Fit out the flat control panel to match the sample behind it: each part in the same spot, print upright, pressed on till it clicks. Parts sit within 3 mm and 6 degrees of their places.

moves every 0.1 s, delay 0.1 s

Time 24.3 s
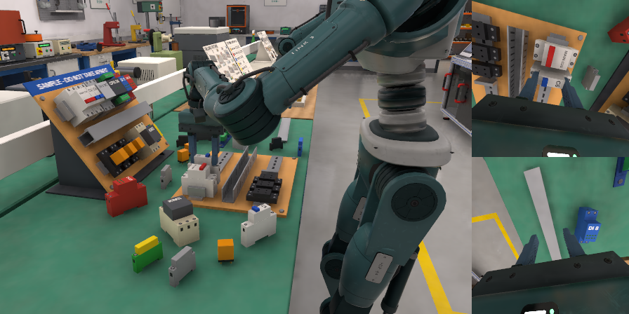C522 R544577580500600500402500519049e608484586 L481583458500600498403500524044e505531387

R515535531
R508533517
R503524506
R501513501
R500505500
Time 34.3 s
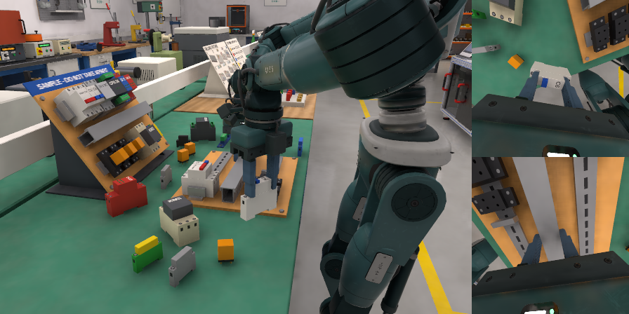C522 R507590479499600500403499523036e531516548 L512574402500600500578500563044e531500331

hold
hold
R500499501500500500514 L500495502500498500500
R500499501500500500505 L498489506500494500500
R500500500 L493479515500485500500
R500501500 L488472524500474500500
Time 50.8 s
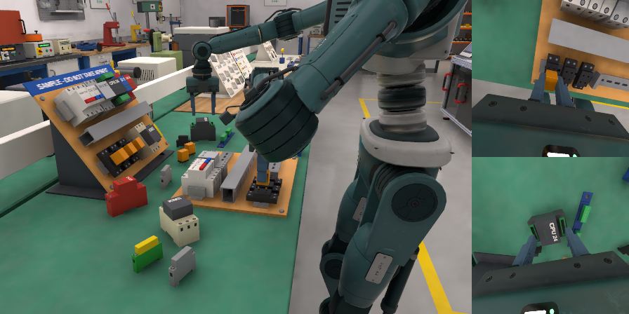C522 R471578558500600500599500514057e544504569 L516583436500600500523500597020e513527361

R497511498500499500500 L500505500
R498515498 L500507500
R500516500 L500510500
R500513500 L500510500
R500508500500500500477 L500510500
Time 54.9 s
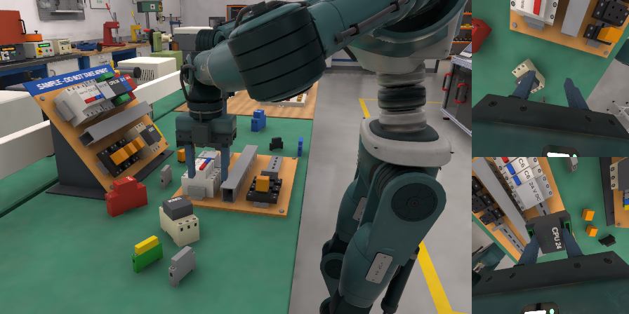C522 R486568483500600501407500537044e525499548 L485574416500600500596500472058e511505347

R502529491500491500500 L473500483500541500500
R501520497500497500500 L477501485500535500500
R501510500 L481503488500528501500
R500502500 L488508492500519501500
R500500500 L494511496500510500500
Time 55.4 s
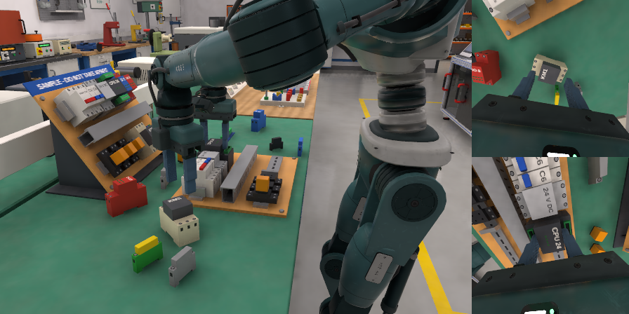C522 R487580480501600500403501524044e524506543 L473575408500600500562500421058e511501346

L498510499500504500500
L500506500
hold
L500501500
hold
L500500500
hold
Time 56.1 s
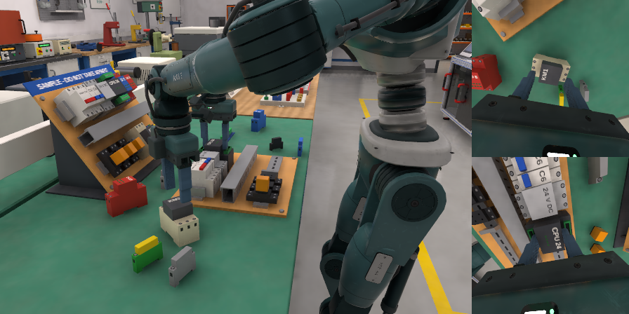C522 R487580480501600500403501524044e524506543 L472579407500600500557500418058e511503347

hold
R499500497500499501500 L499507500
R499500495 L499514499
R499501494 L499520499
R499502496 L499521499
R499502497499500500500 L500517500
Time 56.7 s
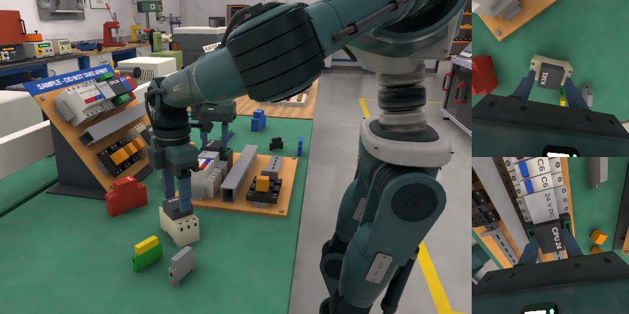C522 R486581478500600500403500523044e523507541 L471585407500600500557500418058e511505348

R500502499 L500511501500500500477
R500504500
R500508500 L500501500
R500510499
R500510500
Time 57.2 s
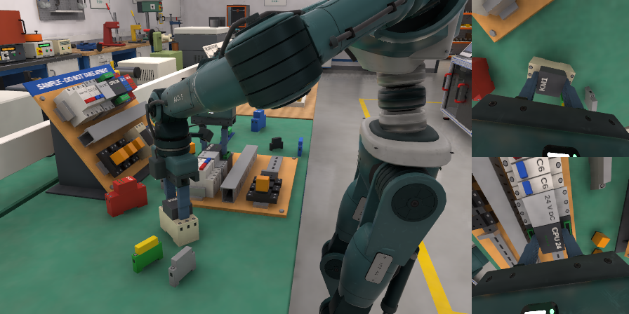C522 R486583477500600499403500523044e524508541 L471589407500600500557500418045e510507349

R500511499
R500512499
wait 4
L498501499
L497501499
hold
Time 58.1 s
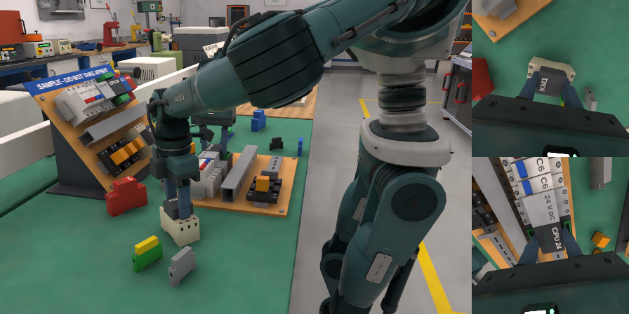C522 R486583478500600500403500523044e524509540 L472589407500600500557500418045e510507349

hold
R500507499 L499496500
R500502499 L499488499
R500499499e498496499 L499476500
R500498499 L499469501
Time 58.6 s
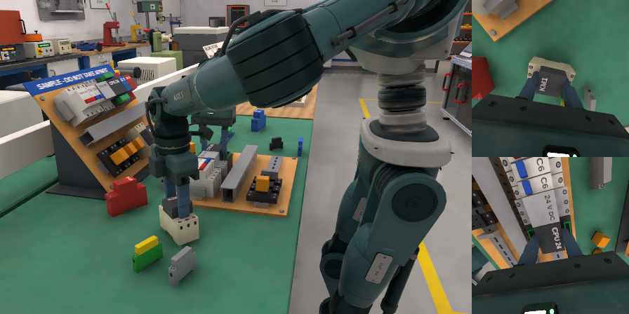C522 R486583478500600500403500523044e524509541 L471587407500600500557500418045e511506348

R500497499 L500470500
L500476499
L501487500
hold
hold
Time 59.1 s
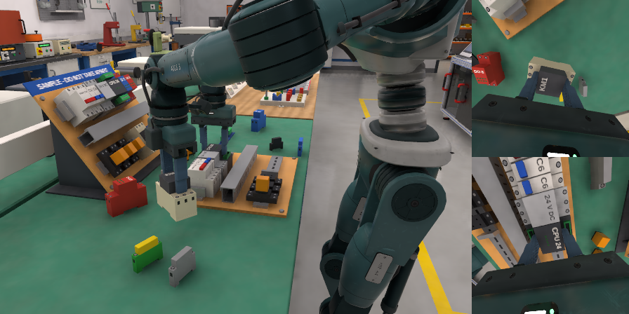C522 R486583478500600500403500523044e523508541 L471574407500600500557500418045e511501346

hold
hold
hold
L502499500
hold
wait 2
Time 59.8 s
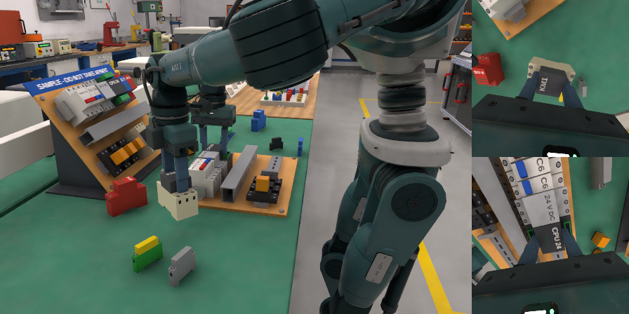C522 R486583478500600500403500523044e523508541 L471574407500600500557500418045e511501346

R500499499500500500514
R500500499500500500509 L501499500
L502495502
L505490506500498500500
R501497502 L513478517500495500500e495494503
R500491502 L523470528500492500500e491492507
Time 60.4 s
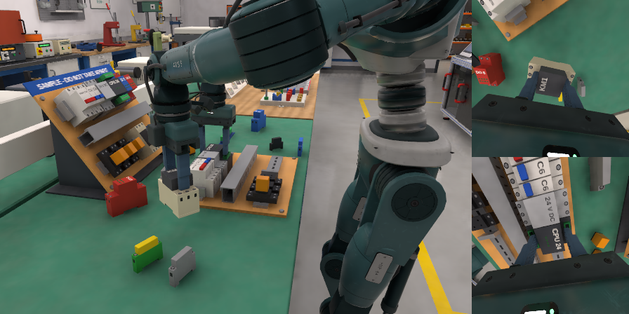C522 R486583477500600499403500523053e523508540 L472572408500600500558500418045e511501346

R499483503500501500500 L531474539500488500500e486497514
R497478506500502500480 L536484546500486500500
R490482517500505500500 L538493549500485500500
R483490529500509500500 L539497549500485500500
R477497540500512500500 L539499549500485499500
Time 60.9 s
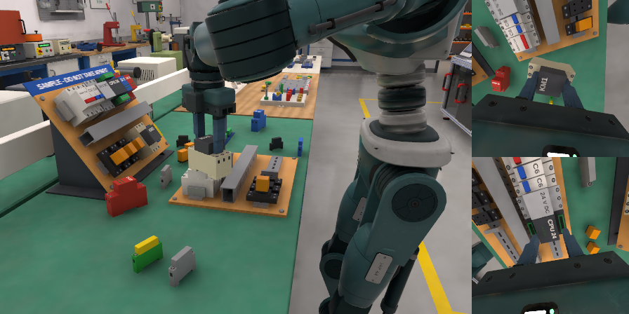C522 R484575481499600500404500527042e523504544 L488561429500600500574500433045e503501355

R473499546500514500500 L539500550500485499500
R472501549500515499500 L539501550501484500500
R472503549500516500500e504496509 L539502549501484500500
R476510543501514500500 L539509549501485500500
R480517535501511500500 L537518548501485500500
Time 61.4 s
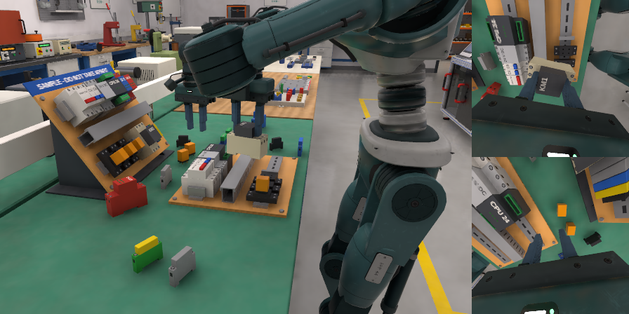C522 R470575504500600499414500550033e527502551 L509562455500600501590500456045e495511381

R488524521500506500500 L533528542501487500500
R493524511500503501500 L526535534500489500500
R498519504 L517536521500493500500
R499510500 L508531511501496500500
R500504499 L502520503
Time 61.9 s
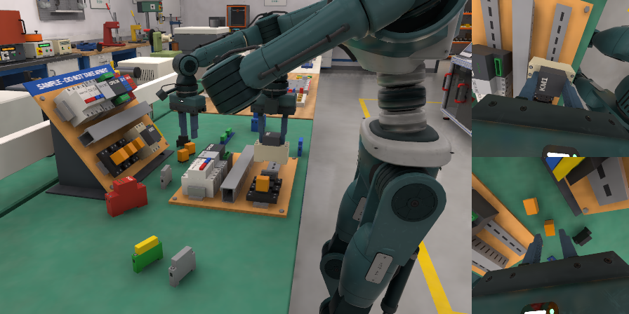C522 R464585515500600500420500560033e528507549 L525577475500600500597500476045e499524404

R500501499 L500510500
L499504499
hold
hold
L500499500
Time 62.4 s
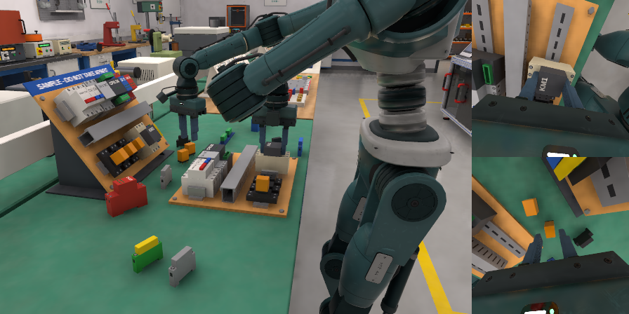C522 R464586515500600500420500560033e528507549 L526583476500600501597500477045e501527404

hold
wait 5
R500506500500503500500 L499499498
R500512499500506500500 L498500496
R500517499500506500500 L498501494
R500518500500504500500 L498501493
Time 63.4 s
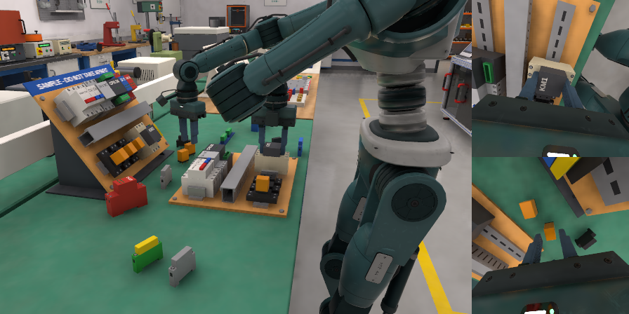C522 R464589515500600500423500564033e527509548 L525583475500600501597500477045e501526403

R500515500 L498501494
R500510499500500500477 L499502496
R500505500 L500502498
L500502499
L500504500
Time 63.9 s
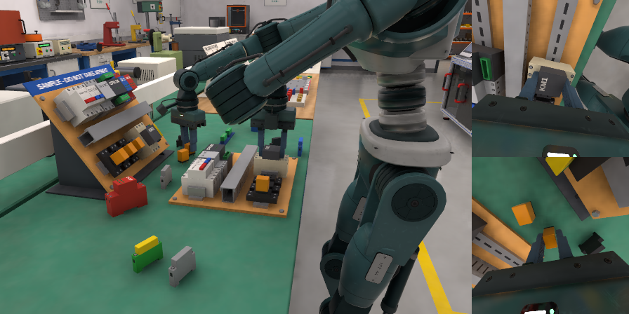C522 R464595515500600500425500566021e527512545 L525584473500600501597500477045e501527401

L500507500
L500509500
L500509500
L499510500500501500500
L499511500
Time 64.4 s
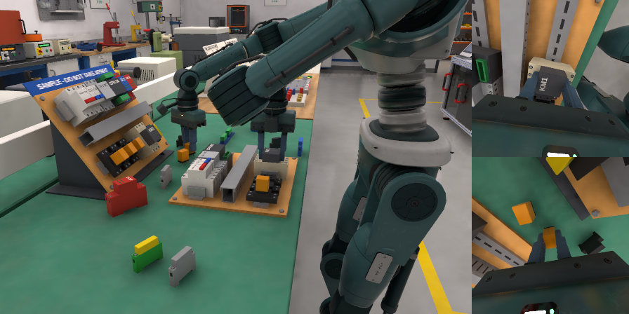C522 R464595515500600500425500566020e527512545 L525586473500600501597500477045e501527401

hold
L499512500500500500500
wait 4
R498500501
hold
R499501501
hold
hold
R499495501 L499506500e499499500
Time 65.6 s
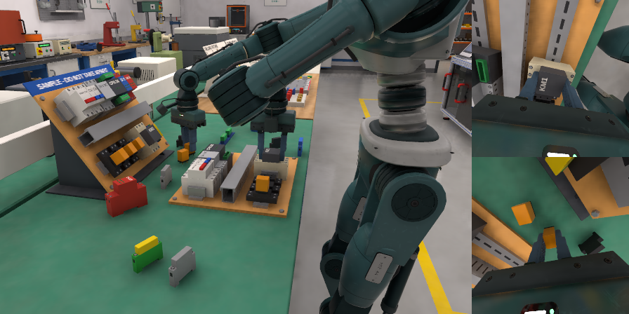C522 R464595515500600500425500566020e527512545 L525586473500600501597500477045e501527401

R499487501 L499502500
R499476500 L499499500
R500470500e498482510 L499497500
R500471500
R500478500
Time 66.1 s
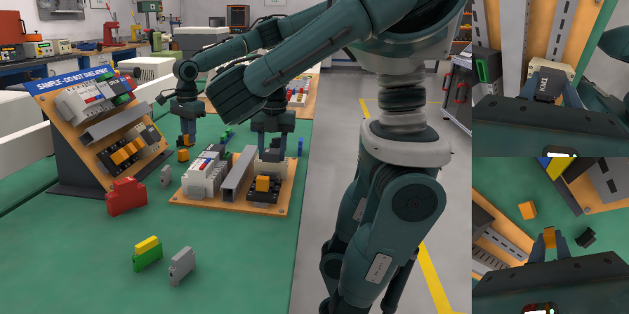C522 R464586515500600500425500566020e527508548 L525586473500600501597500477045e501527401

R500488499
R500496500
hold
hold
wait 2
R501501499
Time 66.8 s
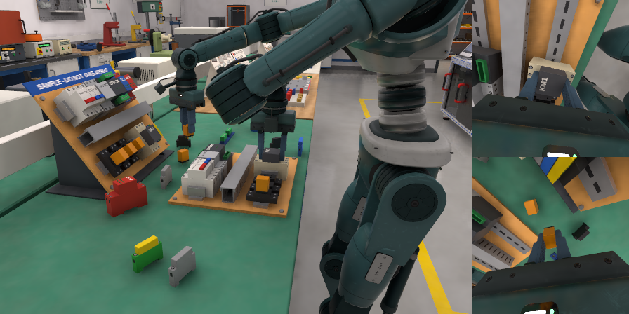C522 R464580515500600500425500566020e527504550 L525586473500600501597500477045e501527401

hold
hold
hold
L499498500500500500514
L499499500500500500509
hold
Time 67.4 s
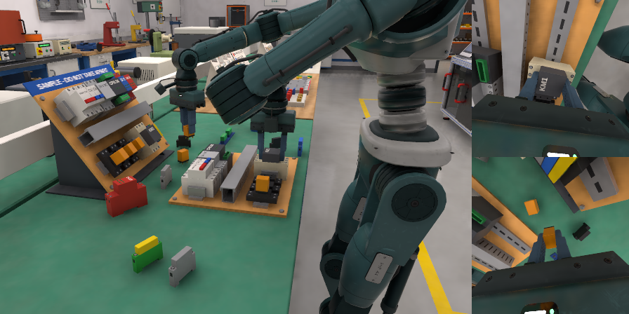C522 R464580515500600500425500566020e527504550 L525585473500600501597500477050e501527401

R500500500
L501496500
L501490500
L500480500500501500500
L498473500500502500503
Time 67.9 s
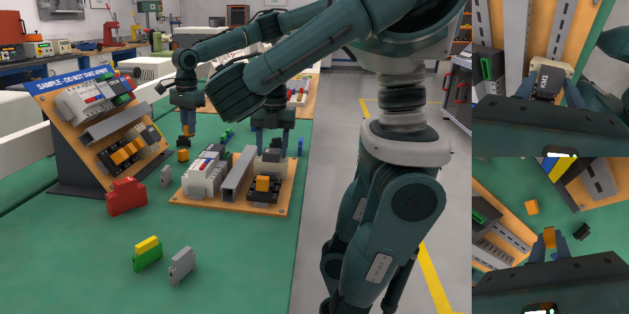C522 R464580515500600500425500566020e527504550 L525582473501600501597500477054e500526401

L489476498500506500500
L479485497500513500495
L462493496499523500500
L448498495499531500500
L439500494500537500505
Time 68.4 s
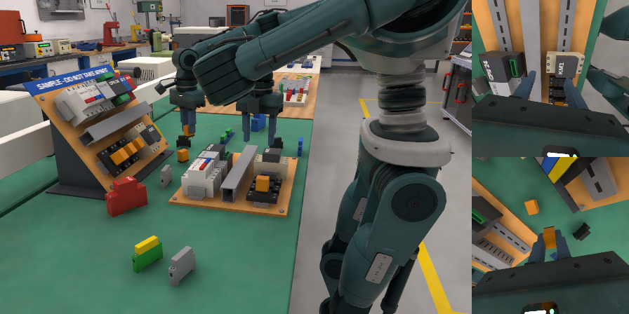C522 R464580515500600500425500566020e527504550 L513574471500600500588500453057e496518399

L435500493500540500500
L433499492500541500500
R500499500 L433499493500541500500
R502496498500501500500 L433500493501541501500
R506490494500503500500 L436502493501540501500
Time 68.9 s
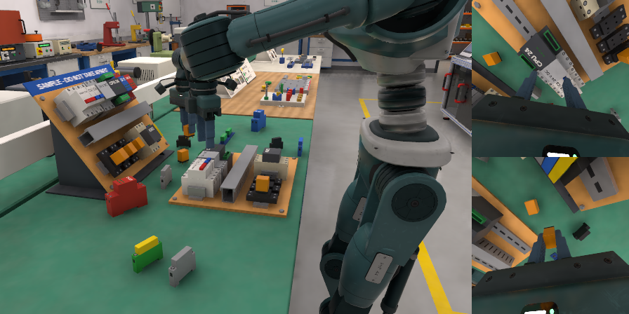C522 R464580515500600500425500566020e527504550 L478574468501600500535499406052e491507395

R514480486500508500500 L444508494501535501500e497493515
R522472476500513500500 L455515496500529501500
R531476467500517500500 L470521498500519501500
R537485460500521499500 L486524499500510501500
R541494457500522499500e499501498 L495518500500504501500
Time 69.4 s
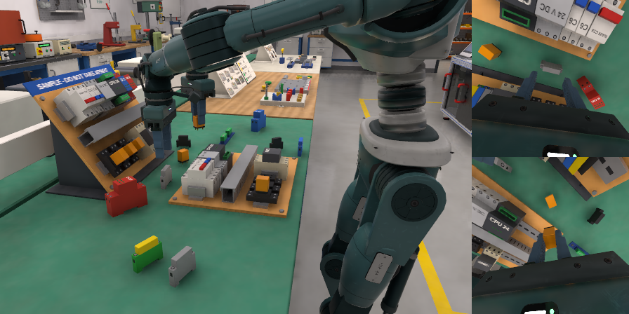C522 R475569503499600500440499580020e529500554 L454581465501600500485500401052e491505402

R541498457500523500500 L499511500
R541500457500523500500
R541501457499523499500
R541501457499523500500
R541501457500523500500
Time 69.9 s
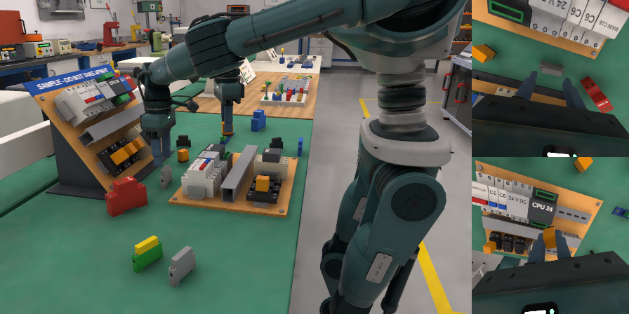C522 R497568480500600500478500598020e527504550 L453585465500600500483500401052e492508404

R541503458500523500500e491514473
R539507459500522500500e492516470
R534516464500519500500e496521471
R528524471500516500500e501524474
R518529482500510500500e504521483
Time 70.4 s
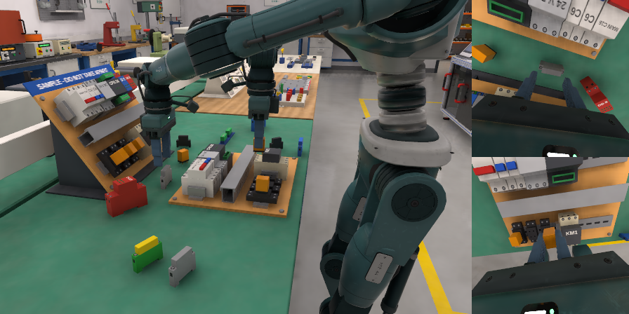C522 R517573460500600501516500599020e524513536 L453585465500600500483500401052e492508404

R509528491499505500500
R503520497
R501510500
R500504500500500500500
hold
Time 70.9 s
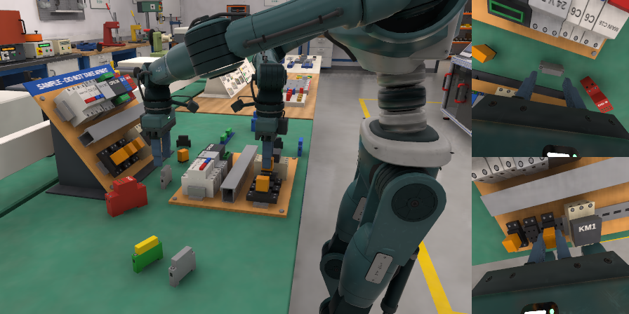C522 R521583456500600500523500597020e526520531 L453585465500600500483500401052e492508404

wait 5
R500499500
hold
hold
hold
R500501500 L500506500
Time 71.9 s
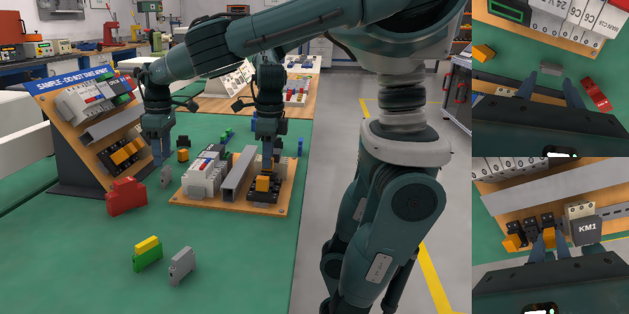C522 R521583456500600500523500597020e526520531 L453585465500600500483500401052e492508404

R501502500 L500511499
R501503500 L500515499
R501504500 L500516500500499500500
R500507500 L500513500
R500509500 L500509500500500500480
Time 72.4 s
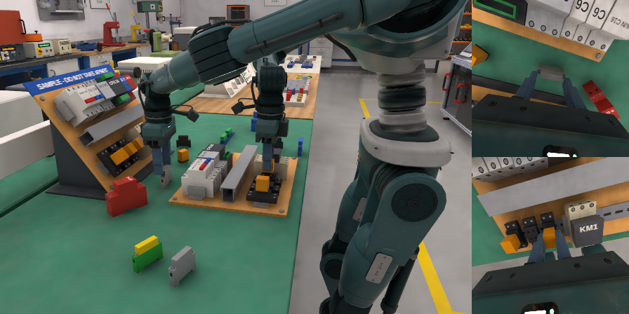C522 R521585456500600500523500597020e526521531 L453591465500600500484500401052e493511405

R500510501 L500504500
R500510501
R499510501
hold
hold
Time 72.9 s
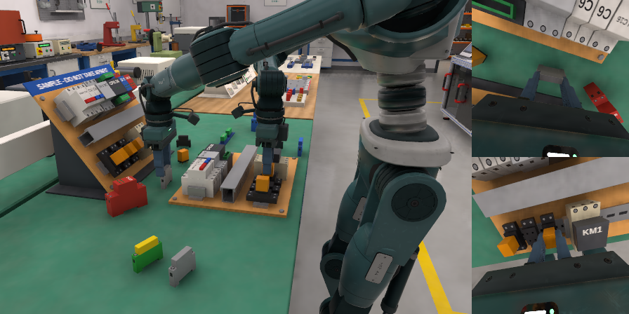C522 R521587456500600500523500597020e527522531 L453592465500600500484500401041e493512406

R500504501 L499495500
R500501501 L500488500
R500500501 L500477500
R500499501 L500470500
R499498500 L500470500e494483493
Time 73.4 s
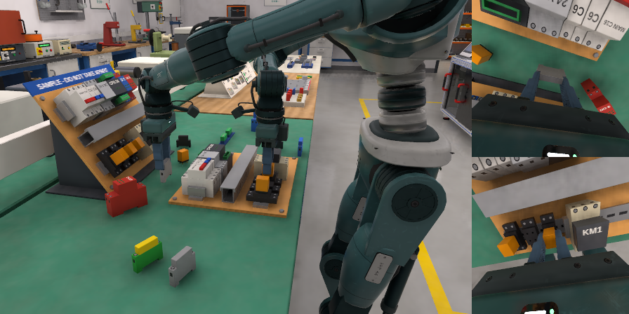C522 R521587456500600499523501597020e527522531 L453586465500600500484500401041e492510404

L501477500e495485495
L500487500
hold
hold
hold
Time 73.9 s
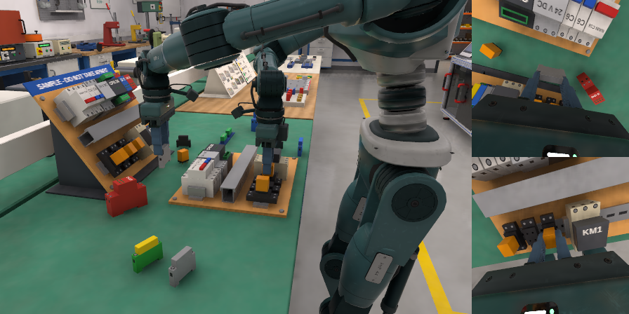C522 R521587456500600500523500597020e527522531 L453578465500600500484500401041e490504402

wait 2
R500499501500500501514
R500499501500500501510
R500500500
R500500500
R500496500
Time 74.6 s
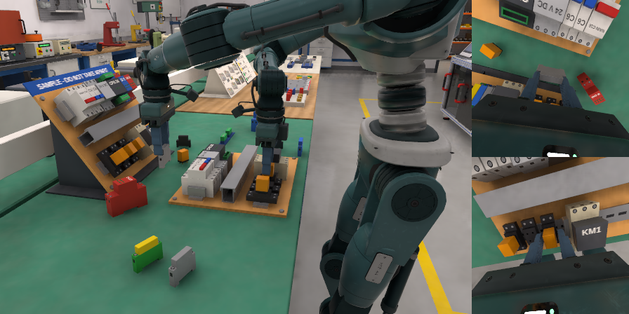C522 R521587456499600500523500597030e527522531 L453578465500600500484500401041e490504402

R500490500
R500479500
R500470502500500500523e493485504
R498473510
R495482520
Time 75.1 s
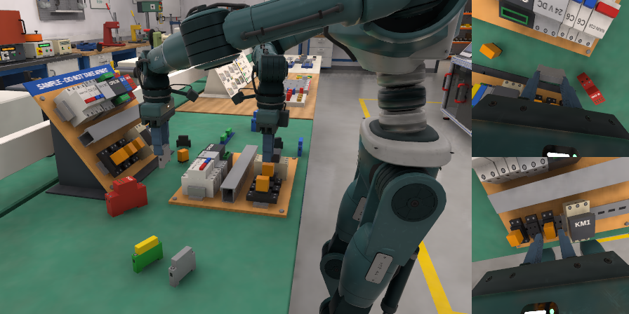C522 R521577456499600500523501597035e525519532 L453578465500600500484500401041e490504402

R491492536
R488497549 L501499500
R486500558 L504495501500502500500
R485500561e526483549 L508489502500505500500
R484500563e529481546 L521476505500514500500
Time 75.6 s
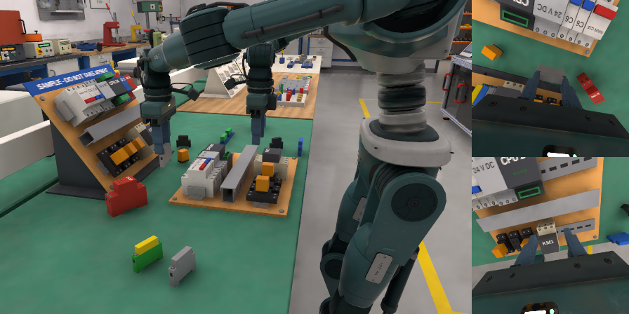C522 R515574480499600499523501597053e531512551 L454576465500600500482500402041e490504401

R484500563e531482541 L536464508500523499500
R485500563501501499500 L549461512500531499500
R485499563 L559467514499537499500
R484499563500500500500 L563481515499540500500
R484500563 L564492516499541500500
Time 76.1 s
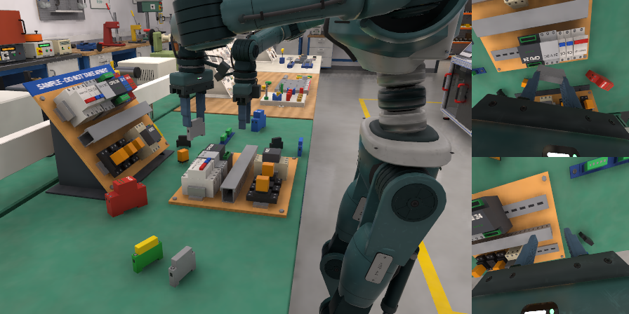C522 R506574513500600500524500597053e548503572 L477559471499600500436500423041e489497396

R484501563 L564499516499541499500
R484500563e521488513 L564501516500541499500e500499522
R485502562e515490509 L564505516500540499500
R485506560 L561510515500539499500
R487516553 L553522513499534499500
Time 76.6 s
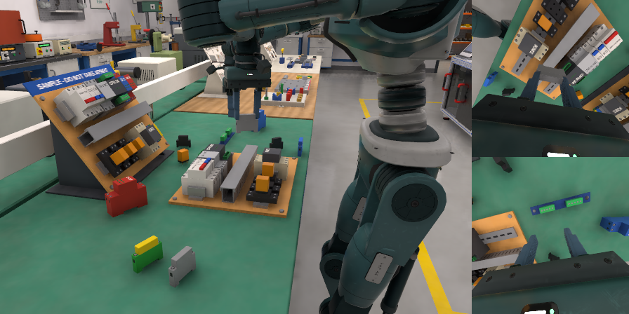C522 R498574547500600500523500597053e561498581 L511560479499600500401499487041e489496406

R489525543 L542532511500527499500
R493529527 L527540507500517499500
R497527513 L514543503500509500500
R499519504 L505539501
R499511501 L501531501501501500500
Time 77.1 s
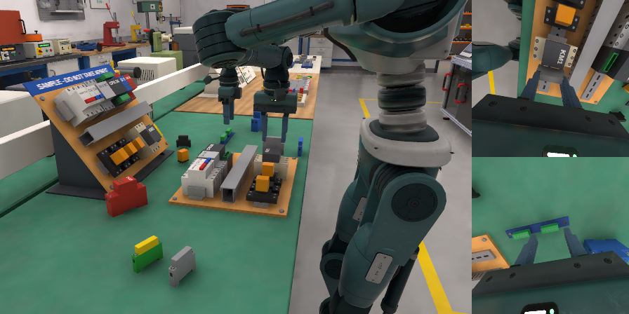C522 R494587563500600500523500597053e562501580 L527579483500600499403500523041e493506418

L500520500
L500510500
L500504500
R500500500 L499501500
hold
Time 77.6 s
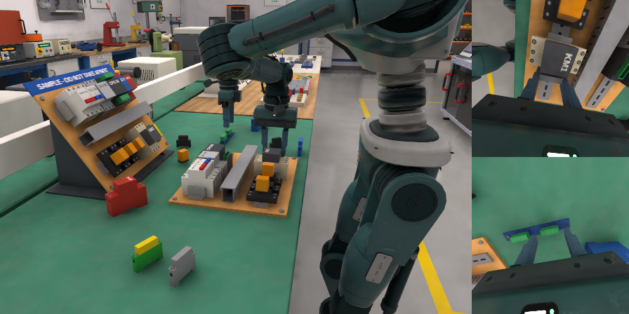C522 R494589563500600500523500597053e561503579 L528586483500600500403500523041e495511418

hold
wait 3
R499505499 L500500498
R499511499 L499501496
R499515500500500499500 L499502495
R499516500 L499502496500500499500
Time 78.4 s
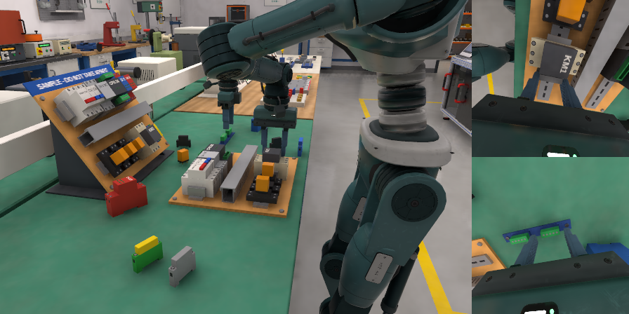C522 R493591563500600500523500597053e560504579 L527586483500600500403500523041e495511417

R499513500 L500502498
R500508500500500500477 L500503499
R500503500 L500505500
L500508500
L500509500
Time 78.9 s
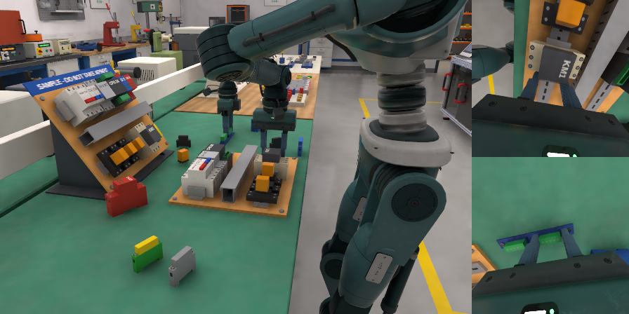C522 R493596563501600500523500597040e558507577 L527588481501600500403501524041e495511416

L500510500
L500509500
L500508500501500500500
L500509500
hold
hold
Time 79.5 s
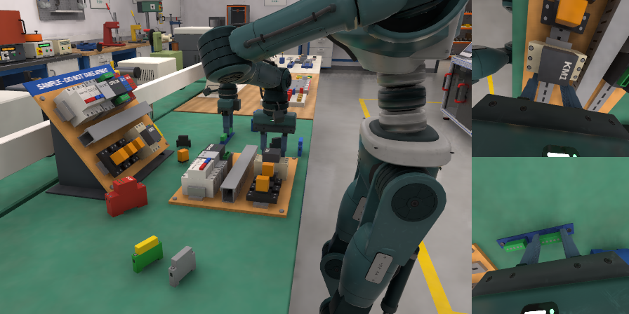C522 R493596563500600500523500597039e558507577 L527589482500600500403500524041e495512416

R499495500 L500505500
R499488500 L500502500
R500477500e504486506 L500500500
R500469500 L500499500
R500470500
R500478500
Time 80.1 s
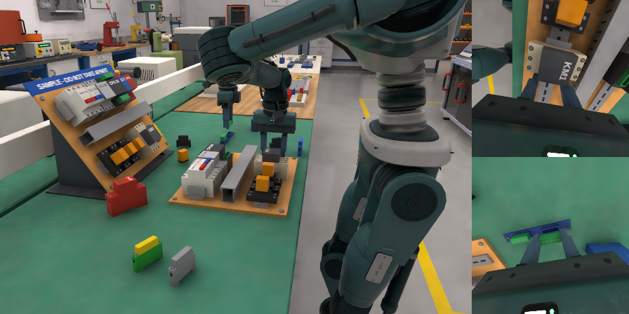C522 R493588563500600500523500597039e560502579 L527589481500600501403500524041e495512416

R500488500
R500496500
hold
hold
L500499500500500500514
L500500500500500500510
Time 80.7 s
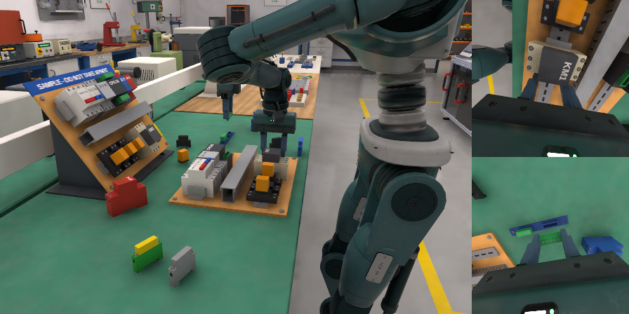C522 R493581563501600500523500597039e561500580 L527589481500600501403500524041e495512416

hold
R500499499 L500500500
R500496497 L500496500
R498490492 L500489500
R496481480 L500477499
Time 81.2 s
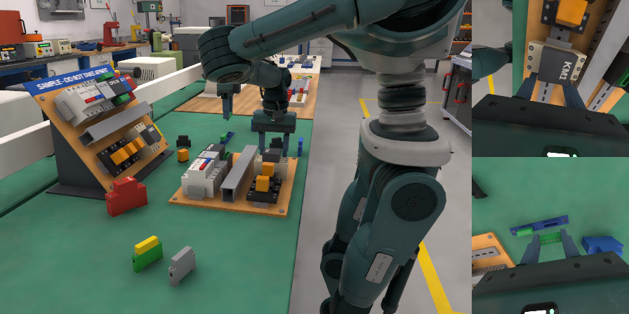C522 R493581562501600500523500597039e561499580 L527588482501600501403500524051e495512416

R493475467 L500468498500499500500
R491480454 L497469494500493500500
R489488445e474499487 L495477489499486500500
R488496440e469502482 L490488480499476500500
R488499440e467504478 L487496472500468500500
